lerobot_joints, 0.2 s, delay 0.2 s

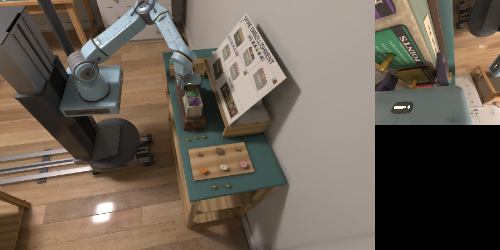R joints -29 62 -87 103 -87 -97 44, 528 -152 933, 0 0 -100, -100 -8 0, 72. Torso joints 457. Base. Camera 459 -832 1670, 8 55 -83, 99 -9 4
{"j1.pos": -29.3, "j2.pos": 61.7, "j3.pos": -86.8, "j4.pos": 103.4, "j5.pos": -87.4, "j6.pos": -97.3, "j7.pos": 43.7, "grip.pos": 100, "t1.pos": 457.1, "forward.pos": 0.0, "left.pos": 0.0, "turn_left.pos": 0.0}

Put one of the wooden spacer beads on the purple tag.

{"j1.pos": -30.3, "j2.pos": 59.7, "j3.pos": -90.0, "j4.pos": 102.1, "j5.pos": -88.7, "j6.pos": -100.0, "j7.pos": 43.9, "grip.pos": 100, "t1.pos": 458.3, "forward.pos": 0.1, "left.pos": 0.0, "turn_left.pos": 0.0}
